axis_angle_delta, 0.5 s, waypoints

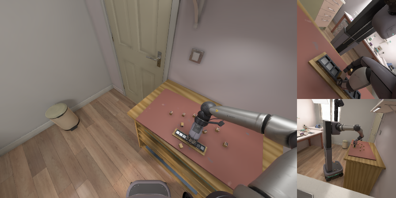R 348 -245 906, 0 0 -100, -79 61 0, 13, tips 13 21 105, 13 57 105, 6 37 62, -8 34 55. Base. Head 0 48. Camera 130 -2 1488, 67 0 -74, 0 -100 0

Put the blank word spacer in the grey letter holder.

position: 0.0 0.0 0.0; gripper: 0.0; thumb: 0.1 2.0 -0.6; index: 0.2 -1.8 -0.6; middle: 0.0 0.0 -0.5; ring: 0.0 0.0 -0.3
base: 0.0 0.0 0.0
